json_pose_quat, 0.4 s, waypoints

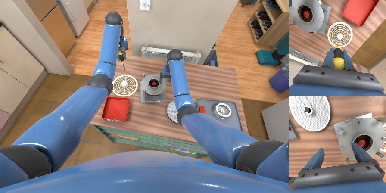R 604 -168 160, -1 0 -100, 9 100 0, 90. L 693 128 296, 0 0 -100, -18 98 0, 27. Base. Head -1 61. Camera 97 -2 873, 49 -1 -87, -2 -100 0
{"right": {"position": [0.604, -0.168, 0.160], "rotation": [0.005, -0.043, -0.999, 0.001], "gripper": 0.090}, "left": {"position": [0.693, 0.128, 0.296], "rotation": [0.001, 0.088, -0.996, 0.000], "gripper": 0.027}, "base": [0.000, 0.000, 0.000], "head": [-0.019, 1.061]}

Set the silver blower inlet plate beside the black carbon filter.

{"right": {"position": [0.630, -0.090, 0.156], "rotation": [0.002, -0.003, -1.000, -0.002], "gripper": 0.092}, "left": {"position": [0.731, 0.203, 0.291], "rotation": [-0.001, 0.008, -1.000, 0.000], "gripper": 0.000}}
